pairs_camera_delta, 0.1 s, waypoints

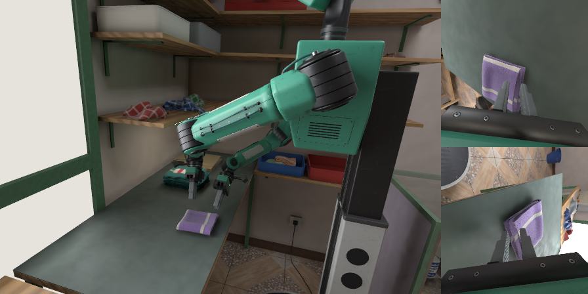R -15 253 1063, -30 80 -52, -14 -58 -80, 20. L -123 217 1069, -5 95 -30, 20 31 93, 20. Base. Camera 1387, 5 -96 -28

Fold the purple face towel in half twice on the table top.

R: position x=+1 y=-6 z=+1 rotation rx=+0.6 ry=+0.2 rz=-0.5 grip=-1 | L: position x=+0 y=-5 z=-5 rotation rx=+1.8 ry=+0.2 rz=-0.6 | base forward=+0 left=+1 turn_left=+0.0
